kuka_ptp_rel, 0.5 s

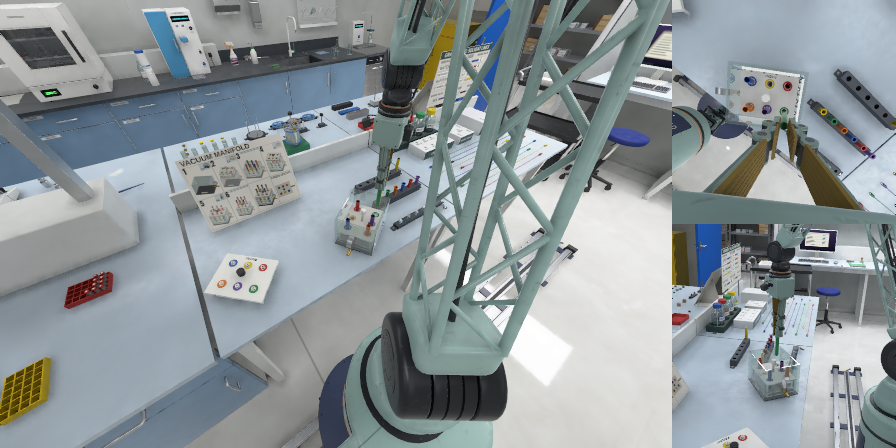R joints 33 19 125 0 37 113, 502 -314 238, 0 0 -100, 56 -83 0, 14. Torso joints 159. Base. Head -33 48. Camera 46 168 727, 57 -36 -74, -54 -84 0

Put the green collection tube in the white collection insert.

PTP_REL {A1 -0.02, A2 1.93, A3 1.26, A4 -0.01, A5 -3.21, A6 0.03}
GRIP(0.5)
